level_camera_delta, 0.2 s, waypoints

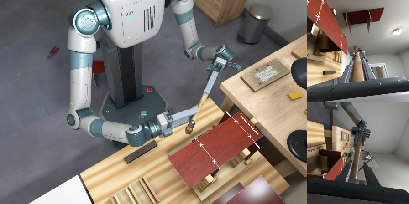R 197 876 485, 92 0 40, 0 -100 0, 44. L 257 881 589, -45 2 -89, 2 -100 -4, 32. Base. Camera 1987, 3 85 52, 100 -3 0

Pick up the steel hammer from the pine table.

R498500500500500500499 L500498500498500501490 B500500500
